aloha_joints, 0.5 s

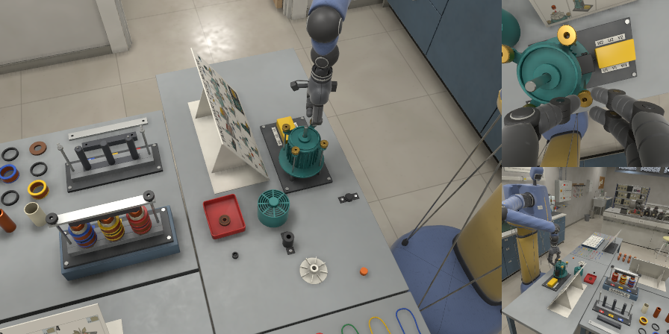R joints 97 63 -118 121 -70 -8 -106, 582 -394 203, -1 0 -100, -30 -95 0, 13, tips 0 -18 177, 15 17 178, -15 17 178. Torso joints 890. Base. Camera 1033 484 1357, -15 -54 -83, -96 27 0
[1.700, 1.093, -2.061, 2.119, -1.222, -0.141, -1.849, 0.08, 0.000, -0.018, 0.177, 0.015, 0.017, 0.178, -0.015, 0.017, 0.178, 0.890, 0.000, 0.000, 0.000]

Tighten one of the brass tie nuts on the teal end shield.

[1.742, 1.081, -2.112, 2.123, -1.202, -0.133, -2.812, 0.09, 0.000, -0.019, 0.177, 0.015, 0.017, 0.178, -0.015, 0.017, 0.178, 0.886, 0.000, 0.000, 0.000]
